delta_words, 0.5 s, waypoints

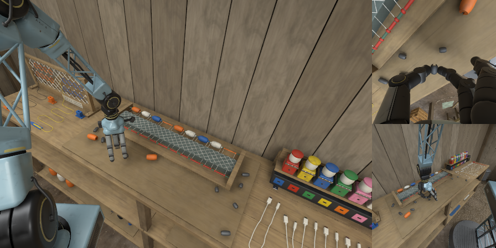R -299 770 729, -2 100 4, 30 4 -95, 13, tips 0 -19 175, 30 95 176, 0 18 177, -30 99 175. Base. Camera 878, 5 65 76, 100 -7 0

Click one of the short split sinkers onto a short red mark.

R right 195 near 20 tipnear 1 cw 26 close 13t500508497i500500500m500488496r500500500 B500500500
